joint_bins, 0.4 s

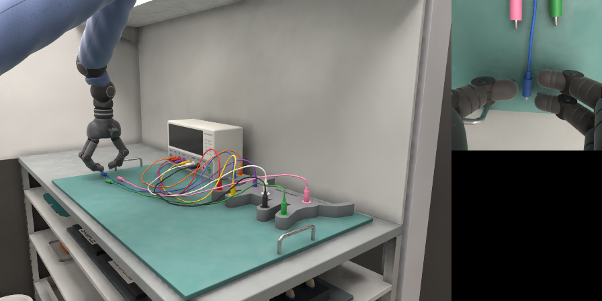R joints 129 11 -125 111 -48 25 21, 676 70 928, 1 7 -100, -98 21 0, 20, tips 0 -22 158, 15 20 160, -15 20 160. Torso joints 554. Base. Camera -10 -1005 1230, 76 61 -19, 63 -78 0

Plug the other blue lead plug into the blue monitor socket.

123 127 127 129 129 122 129 33 128 128 128 128 128 128 128 128 128 128 128 128 128
